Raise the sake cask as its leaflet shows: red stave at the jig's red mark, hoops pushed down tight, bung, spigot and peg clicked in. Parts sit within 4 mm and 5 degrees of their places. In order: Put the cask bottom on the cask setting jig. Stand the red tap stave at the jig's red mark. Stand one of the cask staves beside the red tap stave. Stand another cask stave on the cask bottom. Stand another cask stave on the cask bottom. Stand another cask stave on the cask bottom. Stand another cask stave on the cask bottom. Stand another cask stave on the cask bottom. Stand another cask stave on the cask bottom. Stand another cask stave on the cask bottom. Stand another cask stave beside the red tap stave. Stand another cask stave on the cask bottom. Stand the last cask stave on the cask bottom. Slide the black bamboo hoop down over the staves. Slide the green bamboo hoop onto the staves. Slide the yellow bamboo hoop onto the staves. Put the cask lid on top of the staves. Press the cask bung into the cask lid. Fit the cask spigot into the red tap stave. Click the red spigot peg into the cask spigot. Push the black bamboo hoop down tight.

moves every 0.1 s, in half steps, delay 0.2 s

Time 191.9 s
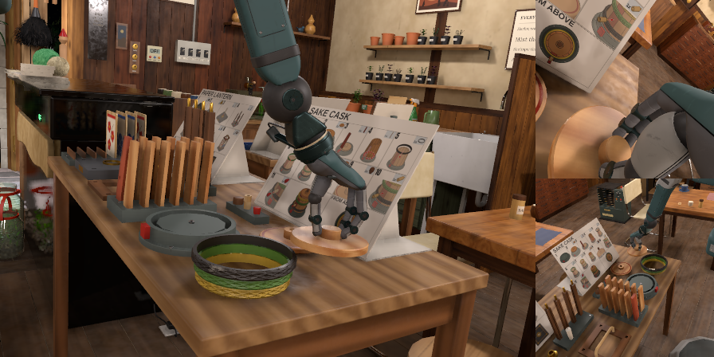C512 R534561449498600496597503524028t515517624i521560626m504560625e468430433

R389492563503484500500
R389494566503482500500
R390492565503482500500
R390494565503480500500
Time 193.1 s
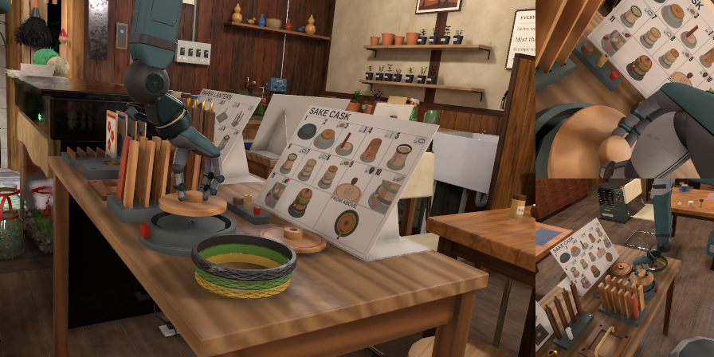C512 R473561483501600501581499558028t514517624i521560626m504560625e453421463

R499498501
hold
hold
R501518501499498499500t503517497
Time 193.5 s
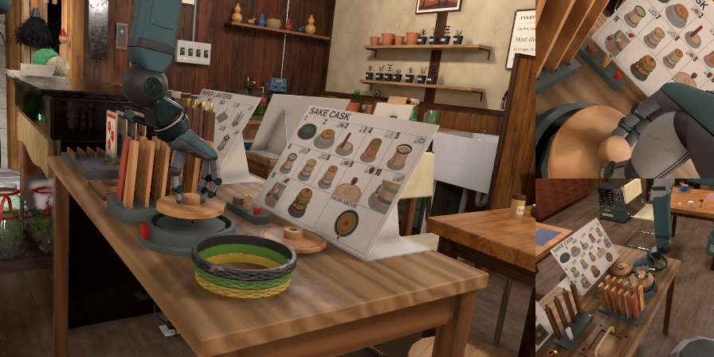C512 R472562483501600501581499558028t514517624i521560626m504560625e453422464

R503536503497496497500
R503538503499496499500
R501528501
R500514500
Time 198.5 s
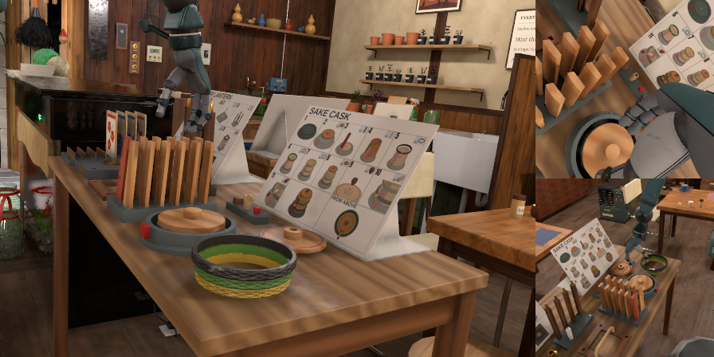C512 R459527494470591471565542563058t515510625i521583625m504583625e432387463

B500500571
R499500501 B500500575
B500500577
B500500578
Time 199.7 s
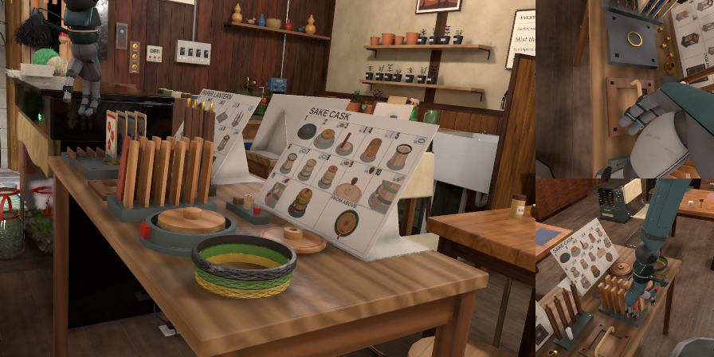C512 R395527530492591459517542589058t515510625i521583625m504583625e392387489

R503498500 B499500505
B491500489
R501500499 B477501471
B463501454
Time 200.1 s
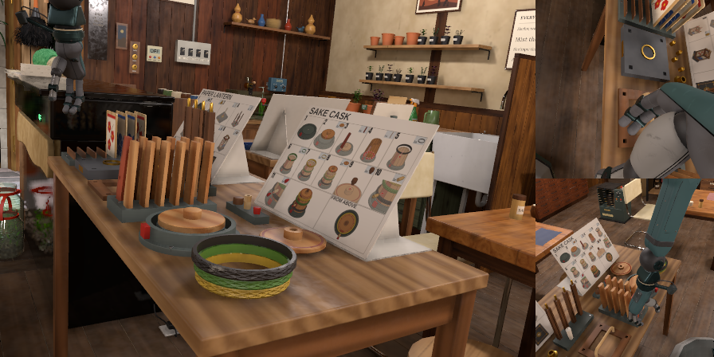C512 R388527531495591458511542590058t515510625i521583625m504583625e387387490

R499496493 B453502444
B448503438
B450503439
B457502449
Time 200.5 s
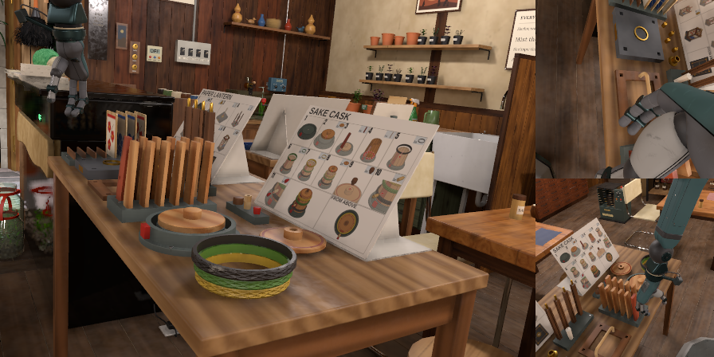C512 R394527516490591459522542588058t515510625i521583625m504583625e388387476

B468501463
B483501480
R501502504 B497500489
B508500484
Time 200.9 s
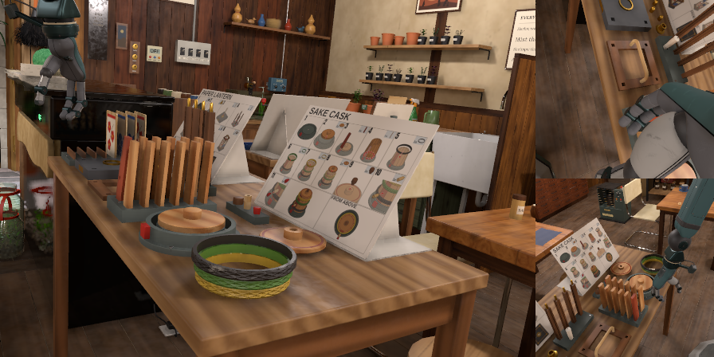C512 R398526496484591461536542584058t515510625i521583625m504583625e386387458

B515500469
B521500454
R503500497 B526499441
B529499432
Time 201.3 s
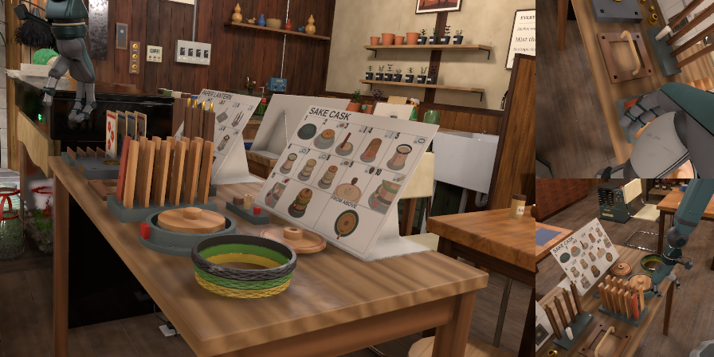C512 R409527495481591463542542581058t515510625i521583625m504583625e396387457

B531498429
R501500499 B531498430
B529498434
B525499444
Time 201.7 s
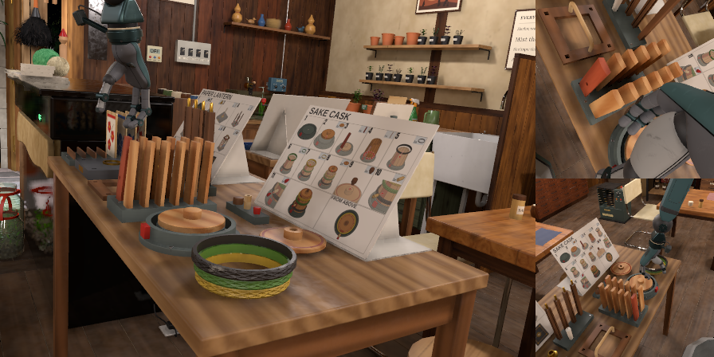C512 R436527488475591466555542572058t515510625i521583625m504583625e414387454

B520499456
R497498500 B513500470
R496498501 B506500485
hold
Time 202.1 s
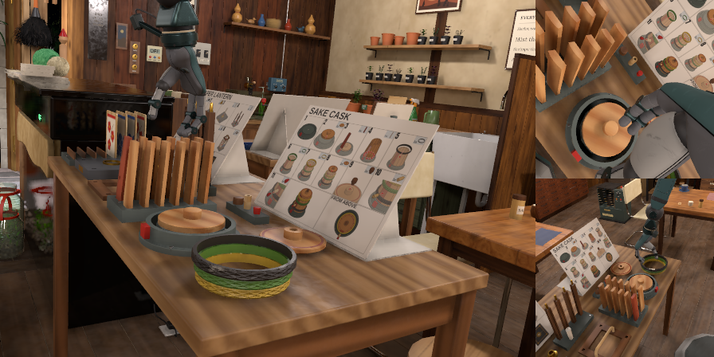C512 R461527478469591471567542562058t515510625i521583625m504583625e433387447

hold
R500500500
hold
hold
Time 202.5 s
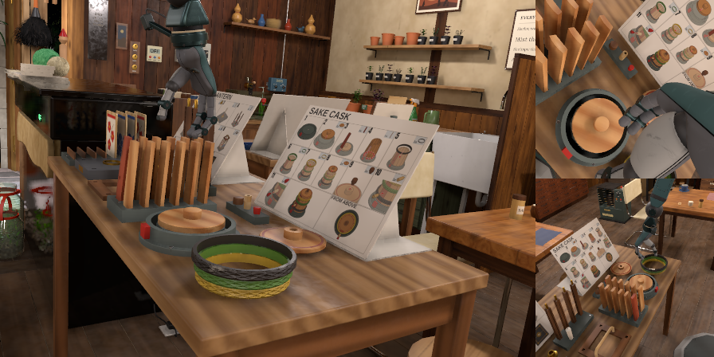C512 R464527476468591472568542560058t515510625i521583625m504583625e436387446

hold
hold
Rt510506501i501507500m500503500
Rt538526495i501520497m500517502
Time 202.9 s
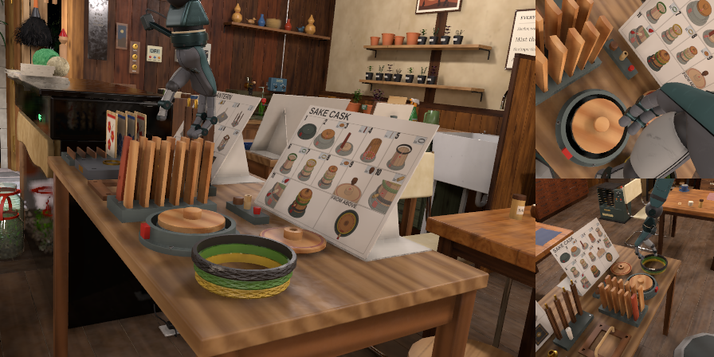C512 R464527476468591472568542560058t515510625i521583625m504583625e436387446

Rt553549480i503542486m500543496
Rt543567463i505549475m501560482
Rt507570454i504534480m501550476
Rt486549467
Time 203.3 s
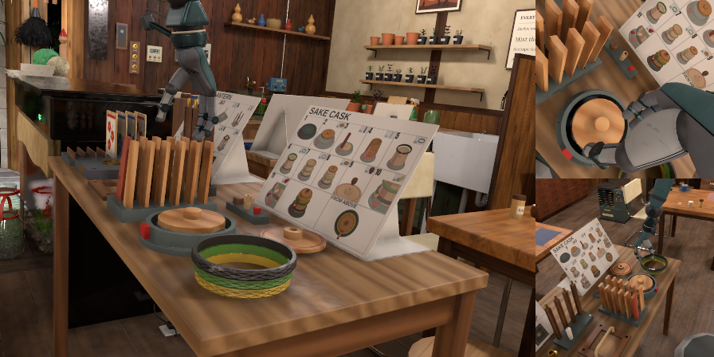C512 R464527476468591472568542560056t552532621i522604622m504602627e436387446

Rt484526482i501508492m500507494
Rt493508494i500499500m500498502
Rt499500500i499479511m500483512
Rt501497503i497454512m500459515
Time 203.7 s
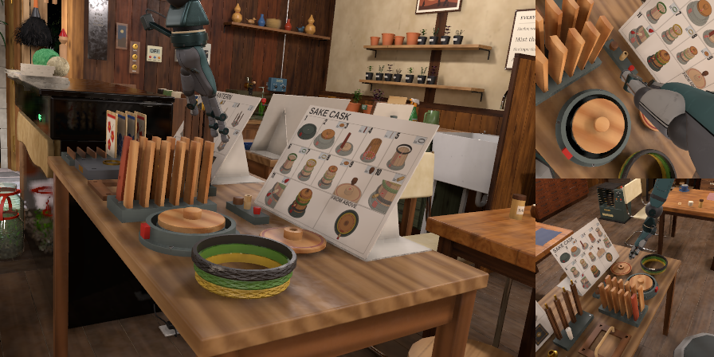C512 R464527476468591472568542560029t560601576i526639601m504651604e436387446

Rt505494504i497452502m500449507
Rt505495503i498464493m500454494
Rt504496502m500474491
Ri500493497
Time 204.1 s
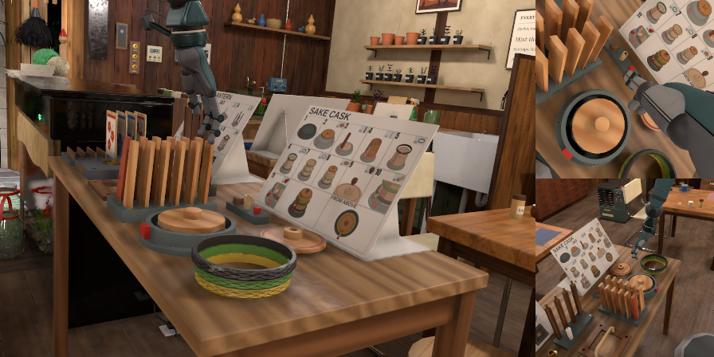C512 R464527476468591472568542560000t560600577i524598612m504611620e436387446

Rt501499501m500496498
Ri500490495m500488494
R493500507499492501500i500493495m500492495
R484500518496484501500t498501500i500493496m500492495
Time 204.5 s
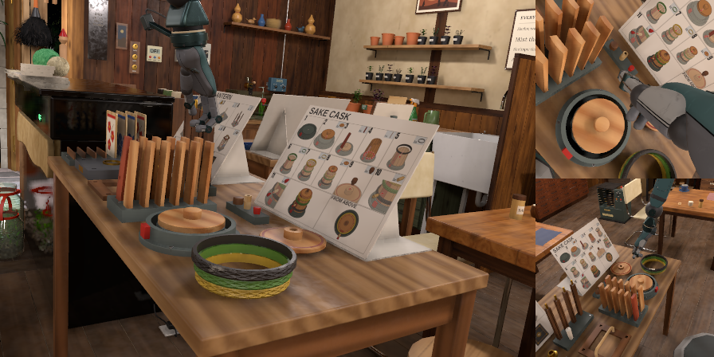C512 R464527476468591472568542560000t564596579i523581605m505585611e436387446

R471500531493470501500t497501500i500494496m500493496
R460500545491458503500t501500500i500497499m500496499
R448500556489448503500t502499500
R441502563487440504500t502499500
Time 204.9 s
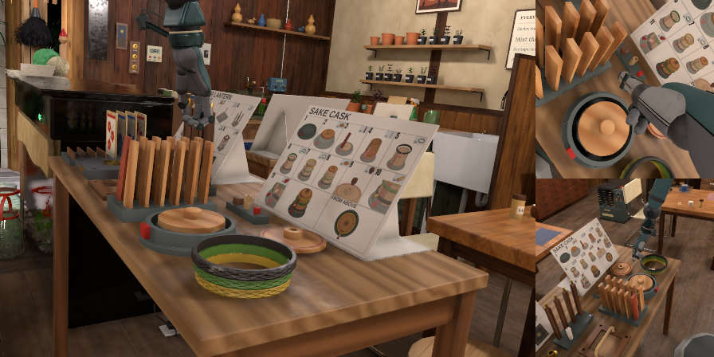C512 R460527481473589464557545569000t562597580i523570598m505572604e433388451

R440502567486438505500
R438502568486438505500
R444500563489444505500
R451500556490452504500
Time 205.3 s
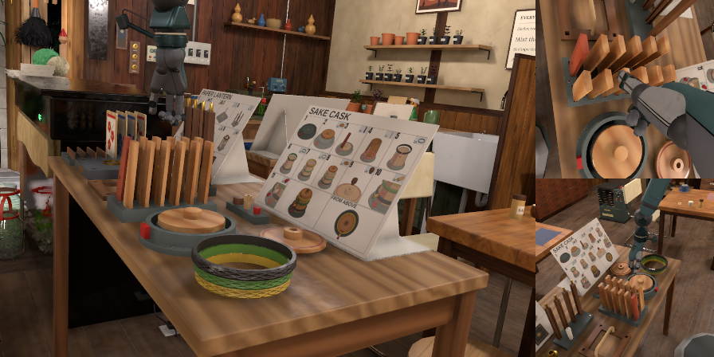C512 R450527492488585448525553581000t564596580i523570599m505572605e427391459

R463500542493462504500
R476500526496474501500
R488500514499488501500
hold
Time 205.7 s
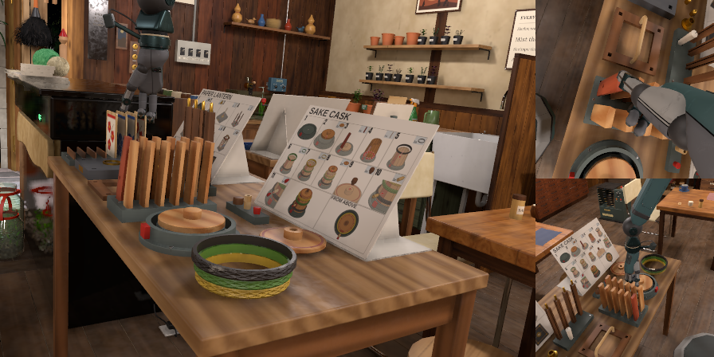C512 R440527504506580441493560580000t564596580i523570599m505572605e420395467

R500500500500500500500
hold
Rt503496501
Rt503490506
Rt505488506
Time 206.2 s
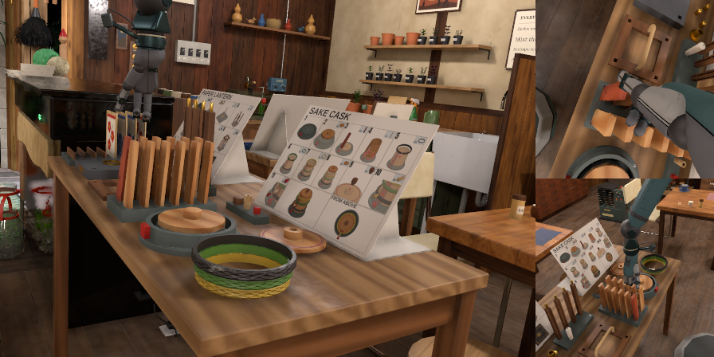C512 R439527505509580440488560579000t564596580i523570599m505572605e418396468

Rt520475509
Rt528464507
Rt524463506
Rt511467506
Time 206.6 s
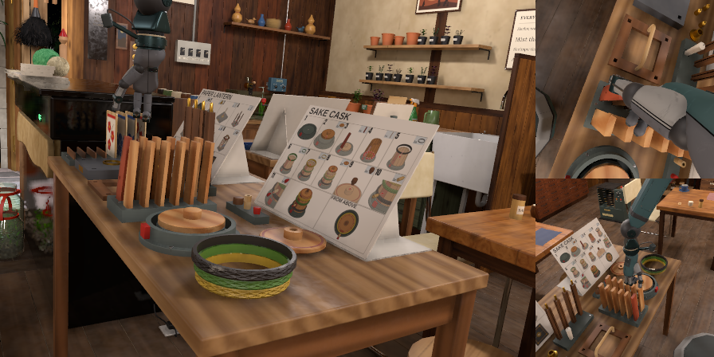C512 R439527505509580440488560579000t572582587i523570599m505572605e418396468

Rt502470508
Rt499468507
Rt497468505
Rt492470505
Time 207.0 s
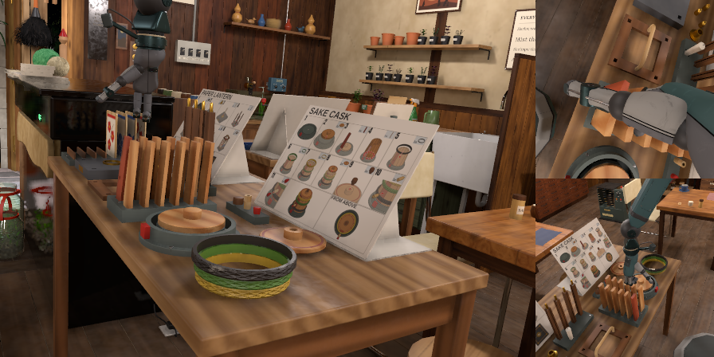C512 R439527505509580440488560579016t595540596i523570599m505572605e418396468

Rt488471505
Rt487479505
Rt486486506
R499500501500492500500t484493508
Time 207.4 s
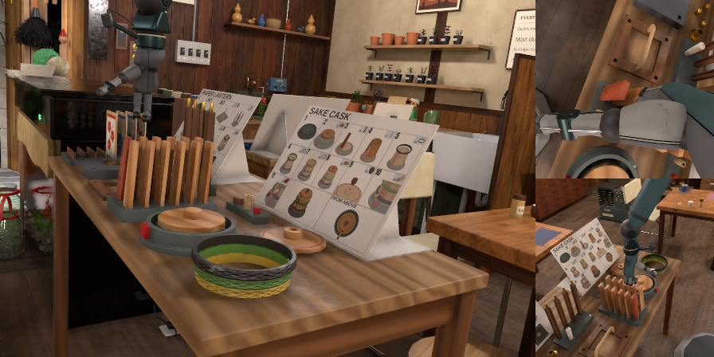C512 R439527505509580440488560579054t587502603i523570599m505572605e418396468

R497500503500480500500t482496509
R496500507500462500500t482497508
R494500511500446500500t482498507
R491500514500436500500t481499506
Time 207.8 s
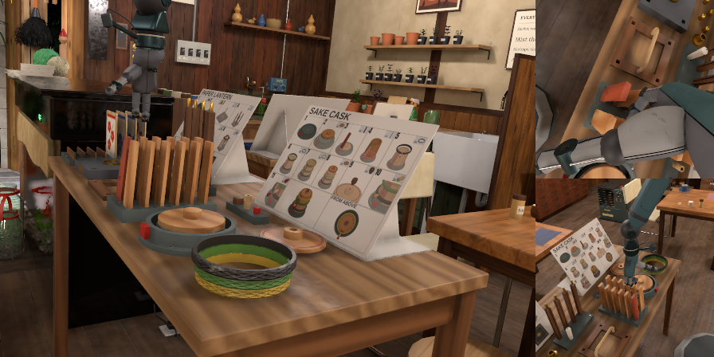C512 R438527506513580441483560578068t567488612i523570599m505572605e418396468

R493498515500430500500t481499505
R493498515500428500500t481500504
R491500517500428500500t481501503
R488500517500428500500t482501502
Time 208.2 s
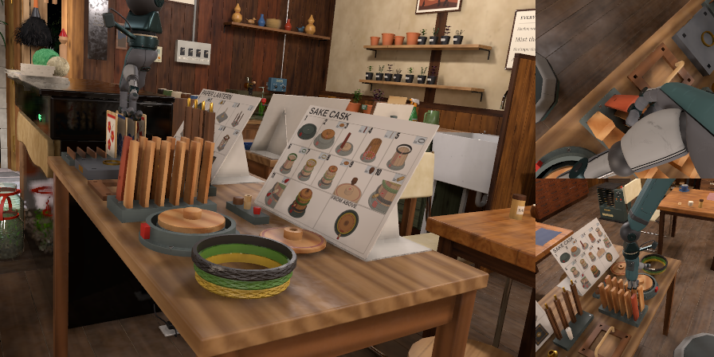C512 R438527509538580453450560562070t543486620i523570599m505572605e415396470

R488500517500428500500t484502501
R488500517500428500500
R490500518500428500500
R490500518500428500500
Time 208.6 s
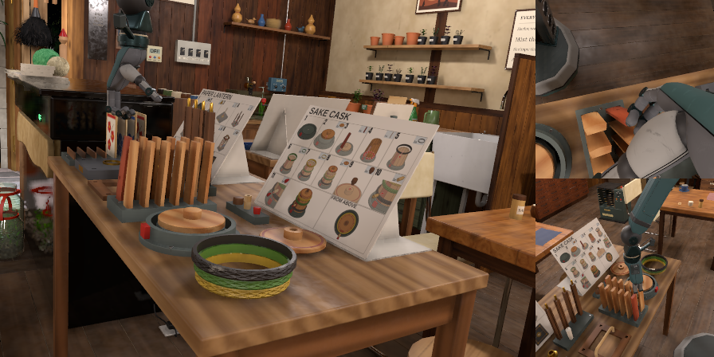C512 R436527514557580480425560526069t521487623i523570599m505572605e412396471

R487500518500430500500
R487508518500432500500
R490520515500438500500
R493532510500458500500
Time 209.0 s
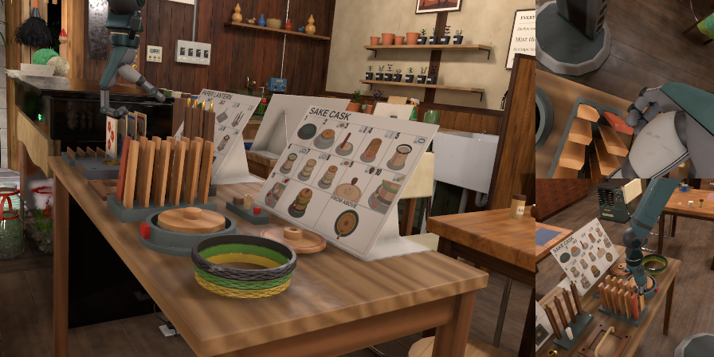C512 R434527519559580512422560484068t516488623i523570599m505572605e409396472

R496538504500478500500
R499526501
hold
R499500499
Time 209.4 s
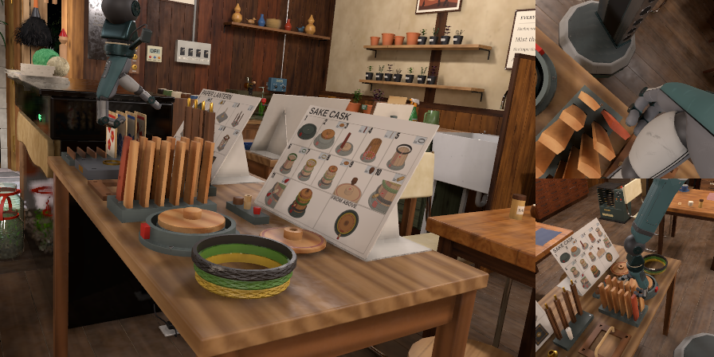C512 R432533523552580531431560459068t515488623i523570599m505572605e409400475

hold
R500500500t500506501
Rt499518502
Rt498530502
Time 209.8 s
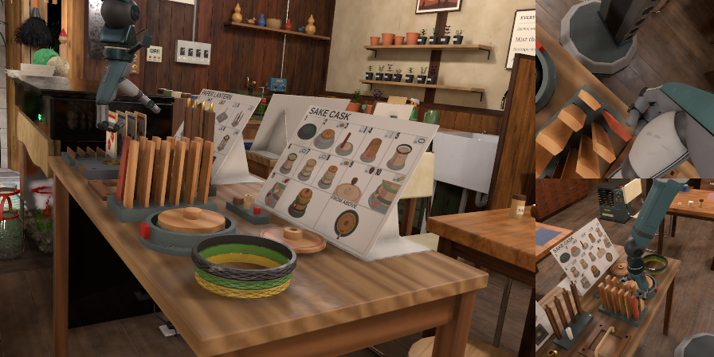C512 R432534523551580531432560459068t516488623i523570599m505572605e409401475

Rt499540500
Rt501534498
Rt502528497
Rt502516497
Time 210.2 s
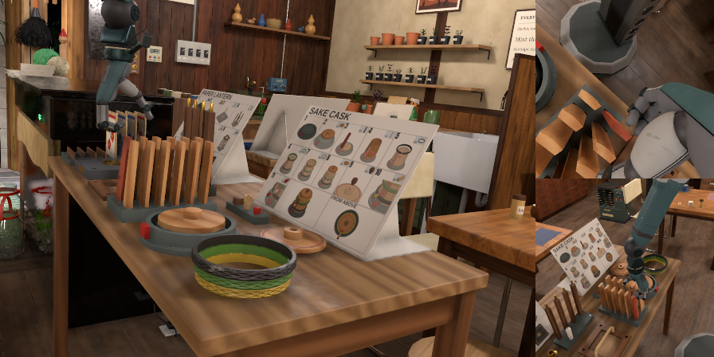C512 R432534523551580531432560459039t514517626i523570599m505572605e409401475

hold
hold
hold
R499512499t500501500
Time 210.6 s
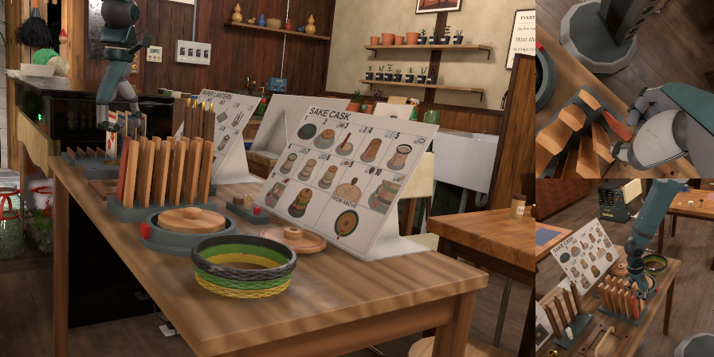C512 R432534523551580531432560459012t516544623i523570599m505572605e409401475

R496526499
R497534500
R500538500
R503534500
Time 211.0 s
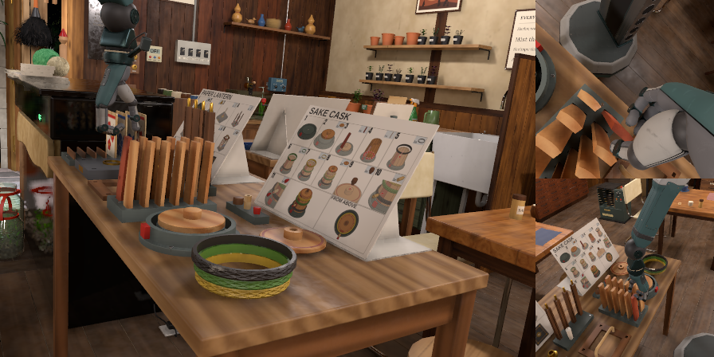C512 R431537522551580531432560459011t516545622i523570599m505572605e409403476

R503526500
R500516500
R500504500
hold
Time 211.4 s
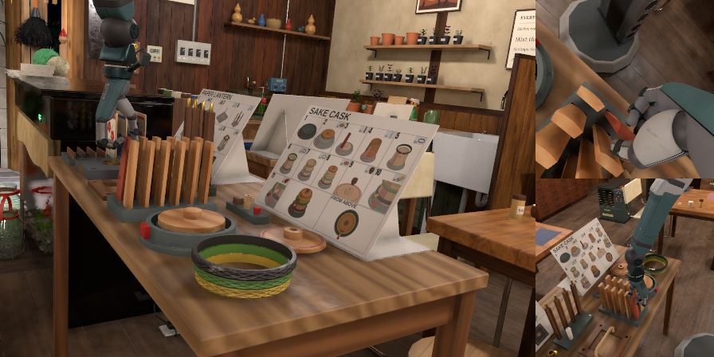C512 R432544523551580531431560459011t516545622i523570599m505572605e410409479

hold
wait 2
Rt502507497
hold
Rt501507497
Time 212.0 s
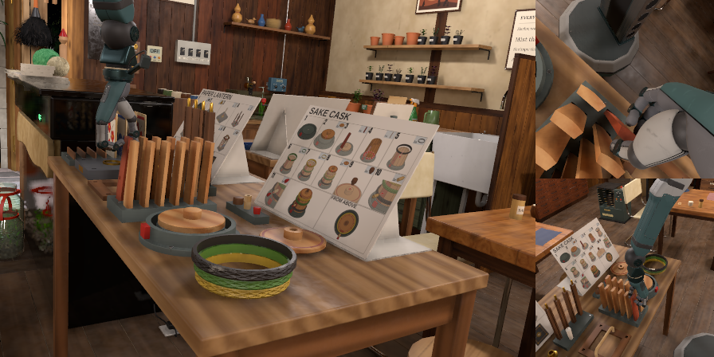C512 R432545523551580531432560459011t516545622i523570599m505572605e410409479

Rt501507496
Rt501507496
hold
Rt500505498
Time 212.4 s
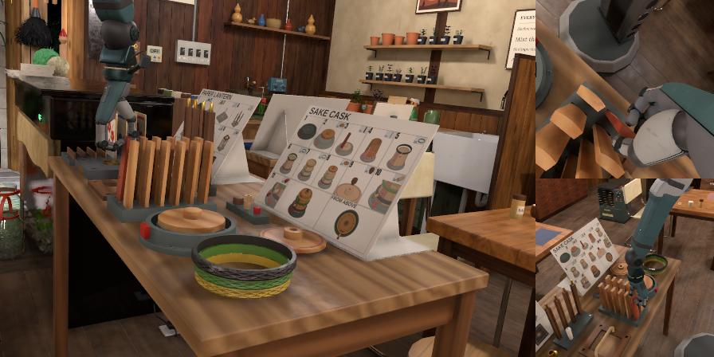C512 R432545523551580531432560459006t518550620i523570599m505573605e410409479

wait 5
R503502500
hold
hold
hold
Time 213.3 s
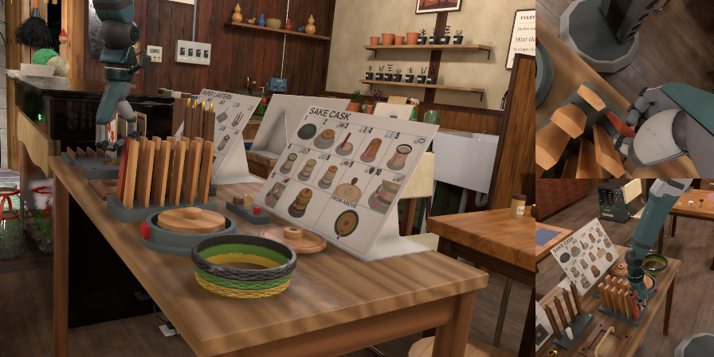C512 R432545523551580531432560458005t518552620i523570599m505574604e410410479

R500484500
R499464499
R486442491501498499500
R472430477500494500500
R465440450497486500500t501504498
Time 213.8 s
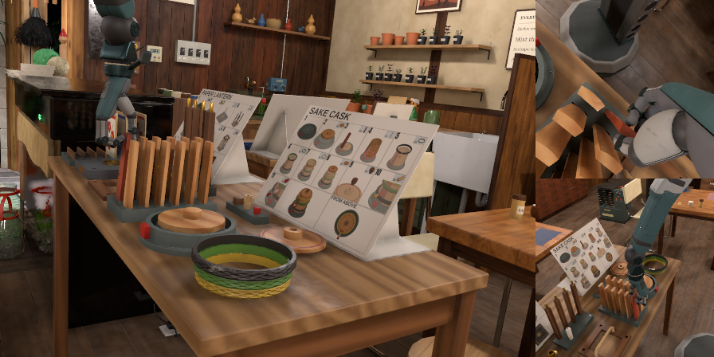C512 R432541523551580531432560458005t518552619i523570599m504574605e409407478

R473464423496482501500
R507484407491482503500
R544496399490484504500t501504498
R569502402491492506500
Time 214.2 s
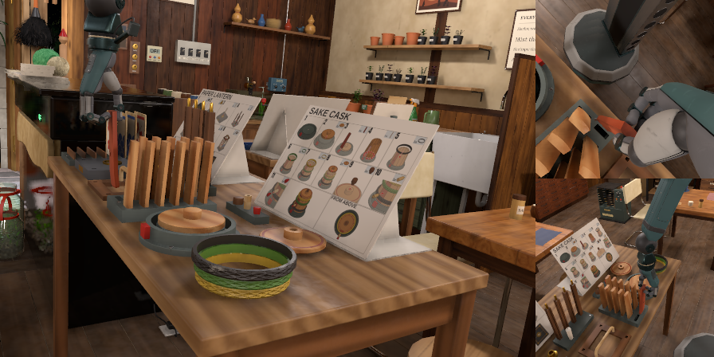C512 R425530513548580535436559452004t518553619i523571599m505573605e405393471

R578504408494500506500m500499501
R583504414497510503500
R587502424499516501500
R583508439500518500500
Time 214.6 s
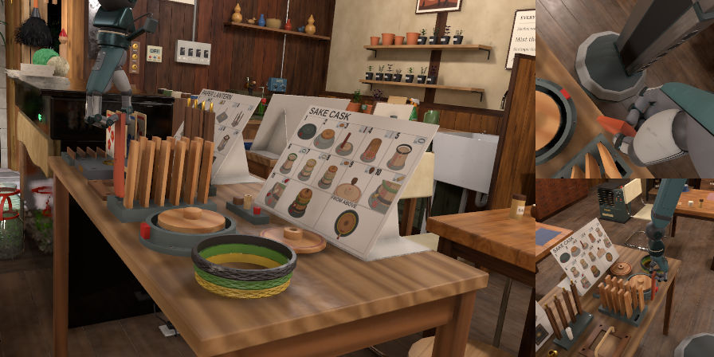C512 R438529491543584534437554444004t518553619i523571599m505573605e416388463

R574516456500518500500
R557520478500514500500
R537518495500508500500
R518510502500504500500
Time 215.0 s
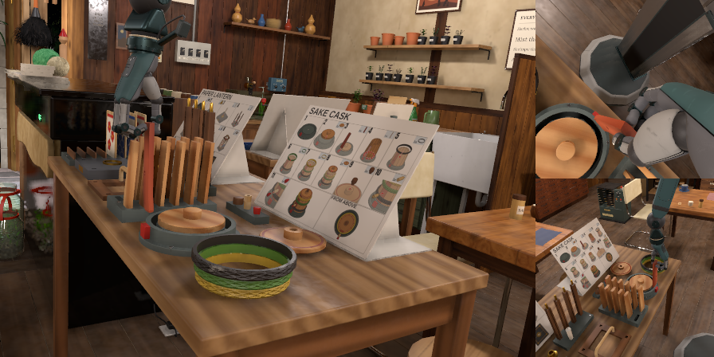C512 R456531477546584528431554452005t519552619i523571599m504573606e430389455

R504504501
hold
hold
R501502504499488501500
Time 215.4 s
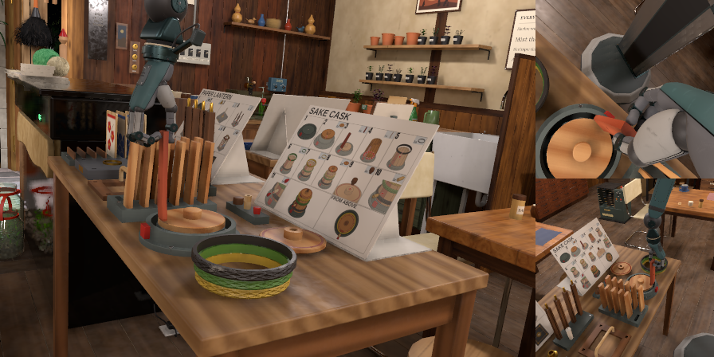C512 R461534476546584526429553454005t519552619i523571599m504573606e433392455

R501506507499478504500
R500512506500484503500
R497518500
R497524497
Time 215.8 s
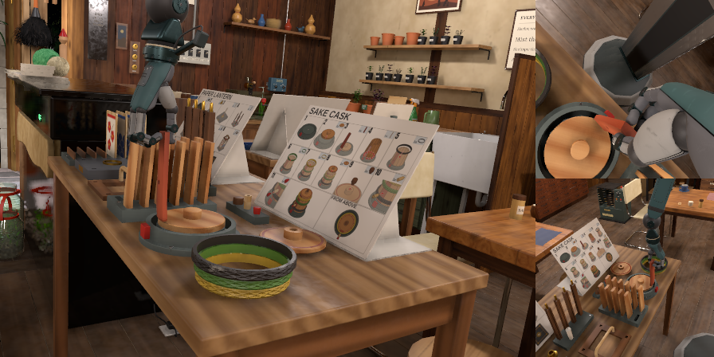C512 R461534477543585530432552449005t519552619i523571599m504573606e434393455

R500528500
R503532503
R504532501
R504522501
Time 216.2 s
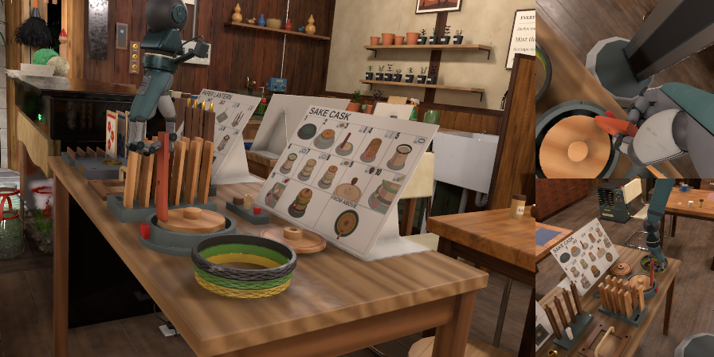C512 R461539477542585531433552447005t519552619i523571599m504573606e435396457

Rt500504498
Rt499504498
R500502500
hold
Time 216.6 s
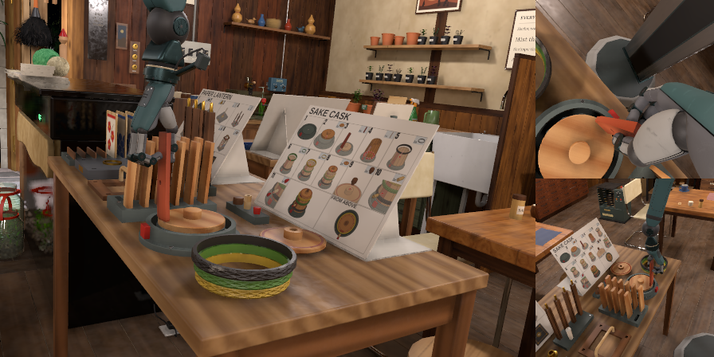C512 R461543478542586530433552447005t519552619i523571599m504574606e437400458

R506502500499502501500
R511502500497504503500
R514504500496506504500
R514502500496506504500
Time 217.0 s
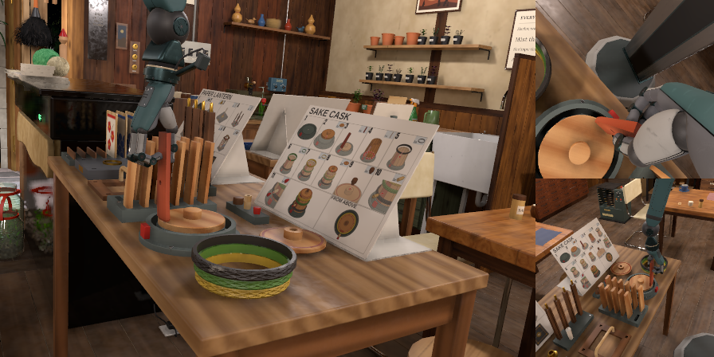C512 R462543477541586529432550447005t518552619i523571599m504574606e438401458

R506494500
R497488500500500500500t501504498m500499500
R487488498500498500500
R484492498500498500500
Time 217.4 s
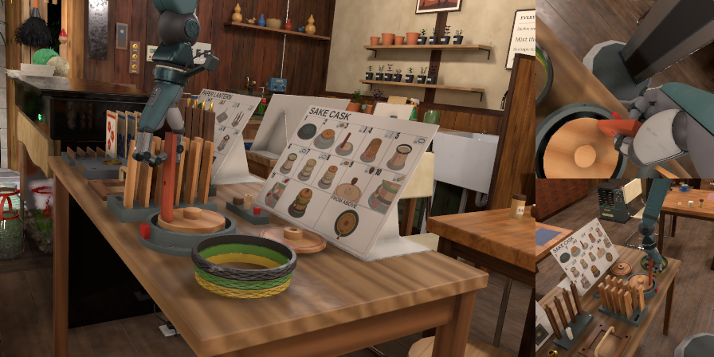C512 R464543477540588526429547447005t518552619i523571599m504574606e438402458

R487498498500498500500
hold
R500500500
hold
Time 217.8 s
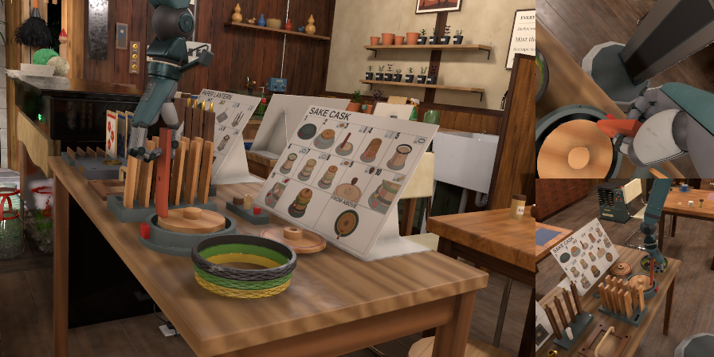C512 R461542477540588526430547446005t518552619i523571599m504574606e437400458

hold
R494502500500504500500
R490504498499506499500
R492504497
hold
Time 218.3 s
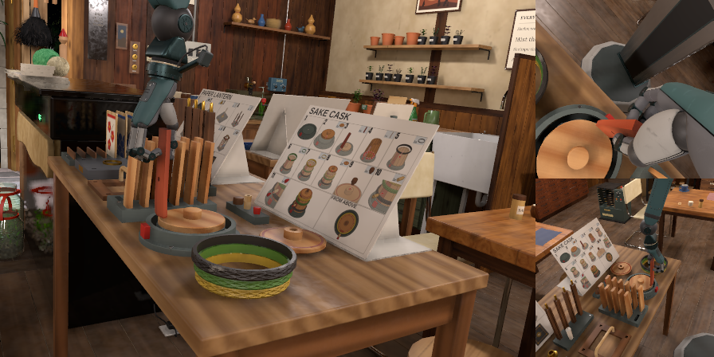C512 R461542477540588526430547447005t518552619i523571599m504574606e437400458

hold
hold
R500504500500502500500
R499508499500504500500
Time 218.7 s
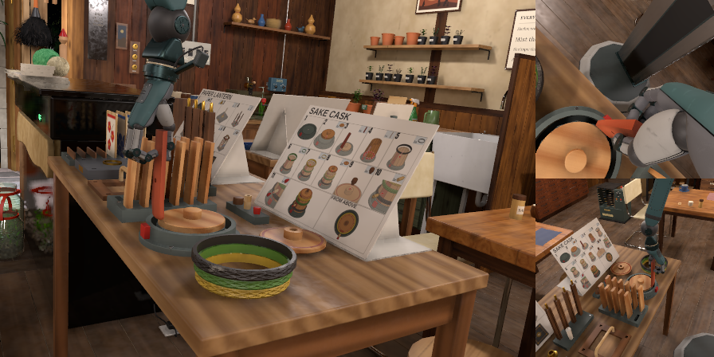C512 R460542476541588525429547448005t518552619i523571599m504574606e436400459

R499514499
R500516500
R500518500
R500522500
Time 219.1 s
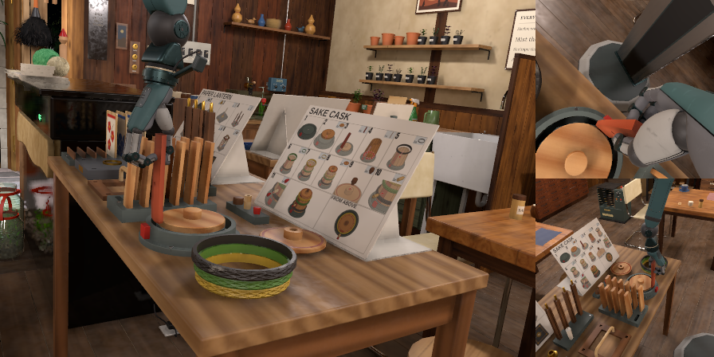C512 R460545476541588524428547449005t518552619i523571599m504574606e437402460

R501522501
R504520501
R508520503500502500500t500503499
R513520507t500502499
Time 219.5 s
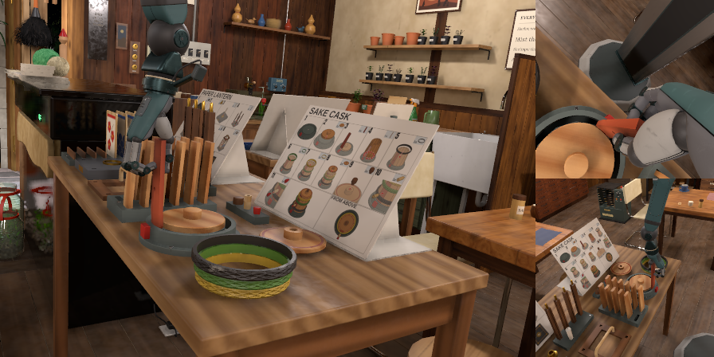C512 R459549476541588523428547449006t519552619i523571599m504575605e438406461

hold
Rt500503499
hold
Rt499502499i500498500m500498500
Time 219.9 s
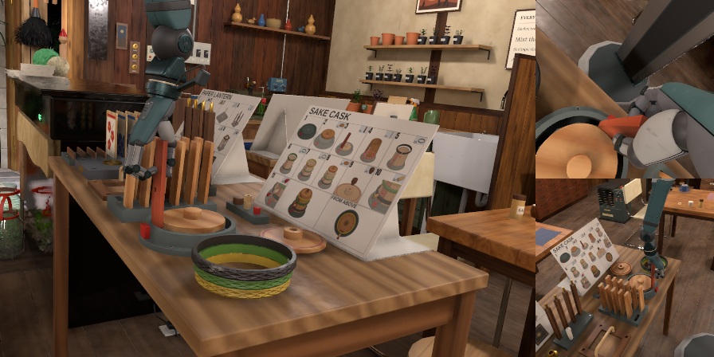C512 R460550476540589522427545449008t518552619i523573599m504576606e439407461

hold
R503506503503500497500
R500502500501500499500
R499498501500500500500
R499496504499500501500t501501500
R500496506499500501500
